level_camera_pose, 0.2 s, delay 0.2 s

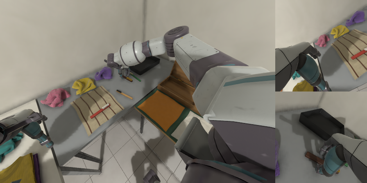R -131 579 732, -1 100 0, 63 0 77, 40, tips 21 28 153, 30 88 154, 5 88 154. L -394 401 136, 0 100 1, 70 1 -71, 119, tips 22 14 152, 30 -130 154, 6 -130 154. Base. Head -45 48. Camera 1407, 0 74 67, 100 0 0
R467645433499600500563500577040t500500500i500500500m500500500 L401600284500600501570501429119t500500500i500500500m500500500 B500500500 E500500

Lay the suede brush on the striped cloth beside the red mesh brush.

R468647433499600500563500577041
